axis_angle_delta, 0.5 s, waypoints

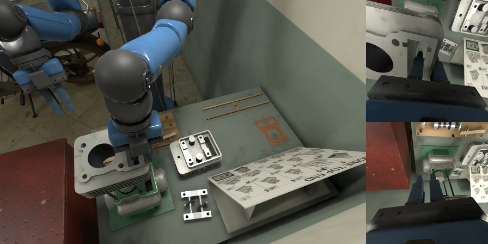R 449 -198 304, 39 16 -91, -39 92 0, 17. L 621 6 303, 13 -6 -99, -16 98 -8, 20. Base. Camera 803 72 714, -54 9 -84, 15 99 1

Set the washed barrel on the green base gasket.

right position: -0.1 0.0 0.1; rotation: -0.13 -0.99 0.00 0.1
left position: -0.1 0.0 -9.2; rotation: -0.98 0.17 0.06 1.3; gripper: 0.0
base: 0.0 0.0 0.0
